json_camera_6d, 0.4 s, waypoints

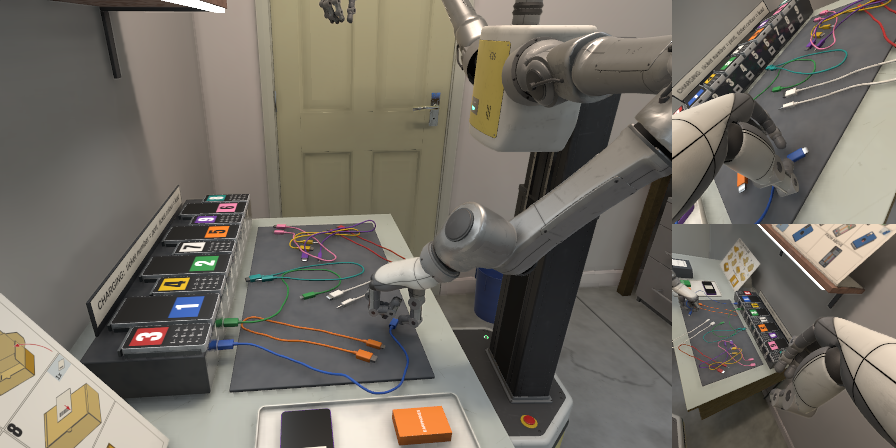R 23 -560 1155, 12 95 30, -71 29 -64, 23, tips 15 31 134, 25 70 135, 6 71 135, -11 71 131. L 100 167 745, -3 89 45, 91 21 -36, 6, tips 17 -35 122, 18 -67 123, 7 -47 79, -11 -44 71. Base. Camera 487, 0 -91 -41
{"right": {"position": [0.023, -0.560, 1.155], "rotation": [0.689, 0.137, -0.712, -0.715, 0.290, -0.637], "gripper": 0.023, "thumb": [0.015, 0.031, 0.134], "index": [0.025, 0.070, 0.135], "middle": [0.006, 0.071, 0.135], "ring": [-0.011, 0.071, 0.131]}, "left": {"position": [0.100, 0.167, 0.745], "rotation": [0.421, -0.397, 0.816, 0.907, 0.215, -0.363], "gripper": 0.006, "thumb": [0.017, -0.035, 0.122], "index": [0.018, -0.067, 0.123], "middle": [0.007, -0.047, 0.079], "ring": [-0.011, -0.044, 0.071]}, "base": [0.000, 0.000, 0.000]}

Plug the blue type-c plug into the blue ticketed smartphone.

{"right": {"position": [0.023, -0.560, 1.155], "rotation": [0.689, 0.136, -0.712, -0.715, 0.290, -0.637], "gripper": 0.023, "thumb": [0.015, 0.031, 0.134], "index": [0.025, 0.070, 0.135], "middle": [0.006, 0.070, 0.135], "ring": [-0.011, 0.072, 0.131]}, "left": {"position": [0.100, 0.180, 0.754], "rotation": [0.423, -0.399, 0.813, 0.905, 0.218, -0.364], "gripper": 0.009, "thumb": [0.016, -0.033, 0.122], "index": [0.018, -0.069, 0.123], "middle": [0.007, -0.047, 0.080], "ring": [-0.011, -0.043, 0.071]}, "base": [0.000, 0.000, 0.000]}
